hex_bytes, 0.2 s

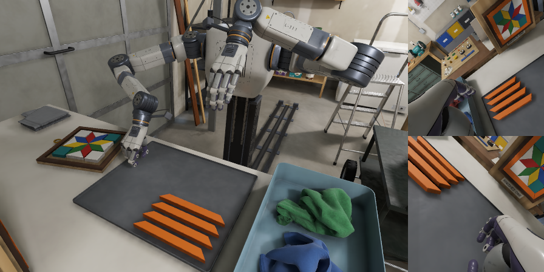R -224 558 727, 0 100 0, -32 0 -95, 19, tips 17 23 106, 17 70 108, 6 43 74, -10 40 66, -21 39 60. L 50 248 620, 0 100 0, 45 0 89, 96, tips 15 12 123, 21 -106 124, 4 -106 125, -13 -107 122, -28 -104 102. Base. Camera 608, 1 52 86, 100 -3 0

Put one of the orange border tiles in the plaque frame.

A348F58017EE7F284BCDE800800800800800800800800800800800800800800800800800800800800800000800800800800800800800800800800800800800800800800800800
